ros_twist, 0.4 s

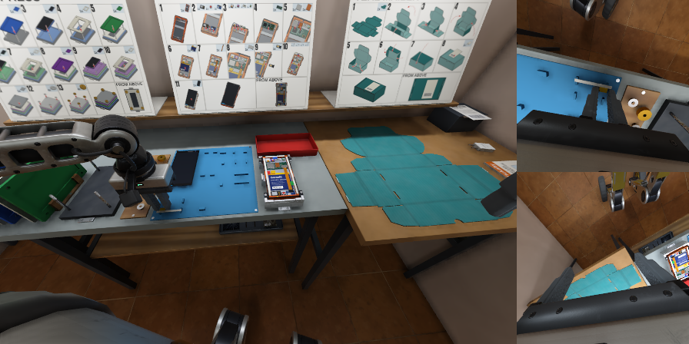R 295 -260 246, 0 0 -100, 0 100 0, 110. L 315 332 17, 0 0 -100, -34 94 0, 17. Base. Head 15 45. Camera 119 21 407, 68 18 -71, 26 -97 0

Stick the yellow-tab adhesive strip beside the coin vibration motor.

right_twist: {linear: {x: 0.000, y: 0.000, z: 0.000}, angular: {x: 0.00, y: 0.00, z: 0.00}}
right_gripper: {position: 0.110}
left_twist: {linear: {x: 0.000, y: 0.000, z: 0.000}, angular: {x: 0.00, y: 0.00, z: 0.00}}
left_gripper: {position: 0.011}
cmd_vel: {linear: {x: 0.000, y: 0.000}, angular: {z: 0.000}}
head: {pan: 0.00, tilt: 0.00}
